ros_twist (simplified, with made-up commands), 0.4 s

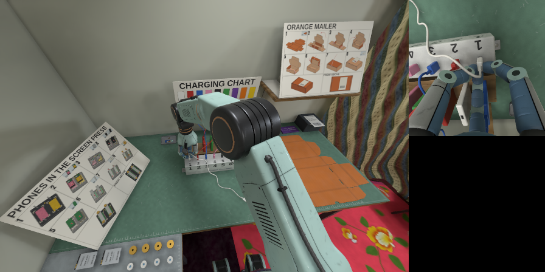R 509 219 110, -13 -5 -99, 60 79 -12, 0, tips 0 -4 147, 13 9 146, -2 3 146. Base. Camera 55 200 695, 70 -8 -71, -12 -99 0

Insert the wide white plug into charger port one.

twist: {linear: {x: 0.000, y: -0.003, z: -0.008}, angular: {x: 0.05, y: -0.01, z: -0.14}}
gripper: {position: 0.013}
thumb: {thumb_x: 0.000, thumb_y: 0.010, thumb_z: -0.008}
index: {index_x: -0.010, index_y: -0.006, index_z: -0.010}
middle: {middle_x: 0.011, middle_y: -0.005, middle_z: -0.013}
cmd_vel: {linear: {x: 0.000, y: 0.000}, angular: {z: 0.000}}
